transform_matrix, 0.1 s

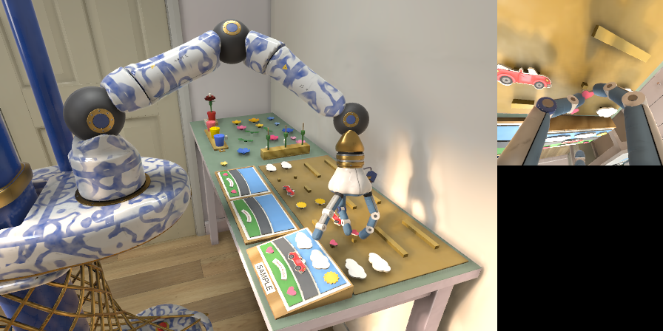R 557 -193 26, -10 -31 -95, -13 -94 32, 79, tips 0 -1 143, 26 15 147, -97 56 127. Base. Camera 191 -660 470, 25 86 -44, 96 -29 -3
matrix: 0.987 -0.126 -0.101 0.557 -0.151 -0.939 -0.308 -0.193 -0.056 0.320 -0.946 0.026; gripper: 0.079; thumb: 0.000 -0.001 0.143; index: 0.026 0.015 0.147; middle: -0.097 0.056 0.127
base: 0.000 0.000 0.000

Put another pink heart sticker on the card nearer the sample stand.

matrix: 0.988 -0.122 -0.100 0.548 -0.147 -0.940 -0.309 -0.185 -0.056 0.320 -0.946 0.035; gripper: 0.078; index: 0.025 0.014 0.146
